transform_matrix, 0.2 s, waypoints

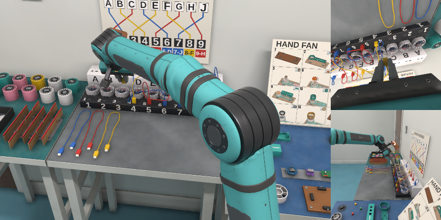R 911 -14 948, 44 -34 -84, 61 80 0, 13. Base. Camera -111 387 1607, 70 -39 -59, -49 -87 0
matrix: -0.665 0.606 0.436 0.911 0.505 0.795 -0.336 -0.014 -0.550 -0.003 -0.835 0.948; gripper: 0.013
base: 0.000 0.000 0.000

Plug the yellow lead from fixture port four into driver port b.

matrix: -0.548 0.607 0.575 0.975 0.416 0.795 -0.442 -0.015 -0.726 -0.004 -0.688 0.947; gripper: 0.000
